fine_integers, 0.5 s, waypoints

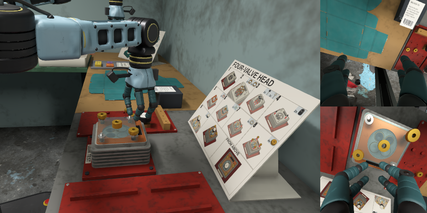R 405 -393 942, 0 0 -100, -6 100 0, 22, tips 18 -19 131, 19 19 131, -19 19 131, -19 -19 130. L 517 134 1090, 0 0 -100, 0 -100 0, 112, tips 19 66 131, 19 -66 131, -19 -66 131, -19 66 131. Base. Camera 155 -934 1213, 47 80 -38, 87 -48 7
40507,-39261,94238,933,-31386,16,2215,1827,-1907,13059,1857,1929,13066,-1857,1862,13052,-1857,-1926,13047,51728,13382,108998,-31398,-4,22,11170,1856,6610,13105,1857,-6607,13105,-1857,-6607,13105,-1857,6613,13102,0,0,0

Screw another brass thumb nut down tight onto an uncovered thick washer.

45507,-24069,91277,12366,-28920,4,1335,1827,-1687,13114,1857,1683,13087,-1857,1718,13073,-1857,-1674,13068,51802,13427,108957,-31406,-3,42,11170,1856,6610,13105,1857,-6607,13105,-1857,-6607,13105,-1857,6613,13102,1,-1,1
